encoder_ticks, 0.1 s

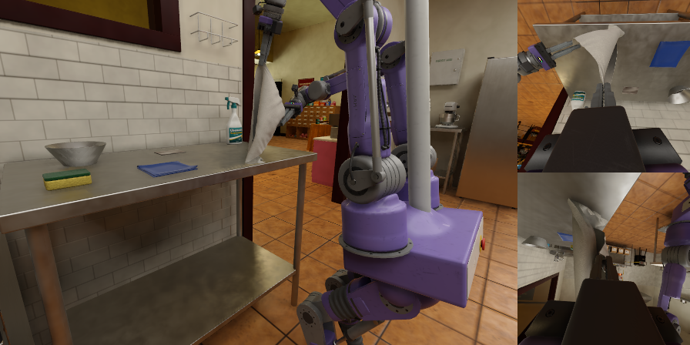R joints 6 7 96 58 99 69, 395 -20 1050, -16 85 -51, -97 -22 -5, 6. L joints -13 1 35 -4 60 -162, 395 95 1270, 35 -6 -93, -6 99 -9, 2. Torso joints 236. Camera -283 774 1102, 69 -68 -25, -70 -71 2
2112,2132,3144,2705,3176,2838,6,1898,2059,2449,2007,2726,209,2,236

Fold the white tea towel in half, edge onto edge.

2123,2073,3043,2641,3103,2814,5,1954,2070,2433,2084,2721,255,0,236
